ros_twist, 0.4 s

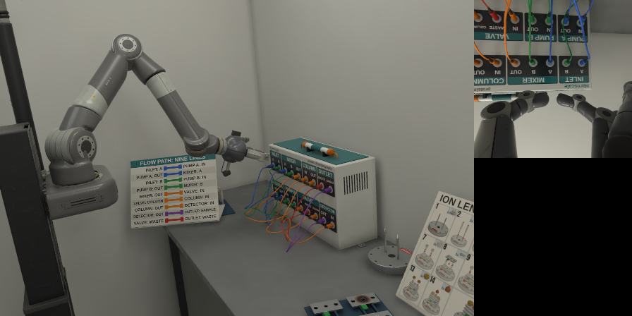R 714 21 289, 93 10 -36, -8 99 7, 12, tips 0 -19 158, 30 125 157, 0 16 160, -30 124 158. Base. Camera 29 -1414 689, 36 90 -25, 91 -40 -11

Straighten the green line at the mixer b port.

twist: {linear: {x: 0.009, y: -0.003, z: 0.003}, angular: {x: 0.20, y: 0.00, z: 0.00}}
gripper: {position: 0.012}
thumb: {thumb_x: 0.000, thumb_y: 0.000, thumb_z: 0.000}
index: {index_x: 0.000, index_y: 0.000, index_z: 0.000}
middle: {middle_x: 0.000, middle_y: 0.000, middle_z: 0.000}
ring: {ring_x: 0.000, ring_y: 0.000, ring_z: 0.000}
cmd_vel: {linear: {x: 0.000, y: 0.000}, angular: {z: 0.000}}
